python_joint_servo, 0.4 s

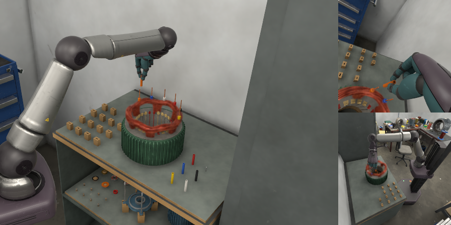R joints -15 37 -3 57 42 83 -87, 578 251 292, -1 6 -100, -9 99 6, 0, tips 15 37 124, 16 56 125, 6 45 64, -10 41 58, -22 42 52. Torso joints 638. Base. Camera 18 -918 951, 43 72 -54, 88 -47 7
arm.servo_j([-0.256, 0.639, -0.052, 0.993, 0.737, 1.448, -1.515])
arm.gripper.move(0.000)
arm.move_thumb(0.015, 0.037, 0.124)
arm.move_index(0.016, 0.056, 0.125)
arm.move_middle(0.006, 0.045, 0.064)
arm.move_ring(-0.010, 0.041, 0.058)
arm.move_little(-0.022, 0.042, 0.052)
torso.move(0.638)
base.move(0.000, 0.000, 0.000)

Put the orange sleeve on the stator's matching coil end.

arm.servo_j([-0.279, 0.615, -0.067, 1.024, 0.693, 1.444, -1.502])
arm.move_thumb(0.016, 0.044, 0.122)
arm.move_index(0.017, 0.051, 0.123)
arm.move_middle(0.006, 0.044, 0.065)
arm.move_ring(-0.010, 0.042, 0.058)
